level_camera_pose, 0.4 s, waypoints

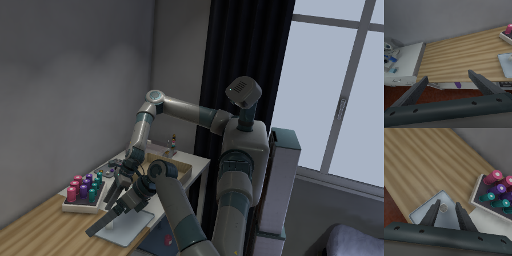R -290 930 1337, -42 89 -15, -34 0 94, 49. L -210 689 890, -68 73 -1, 21 22 95, 128. Base. Camera 1059, 4 36 93, 99 -10 0
R428732584458589485466500594049 L447672473432573499521522595128 B500500500

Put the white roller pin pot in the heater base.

R430745582458589483462500593049 L447672472432573498521522595128
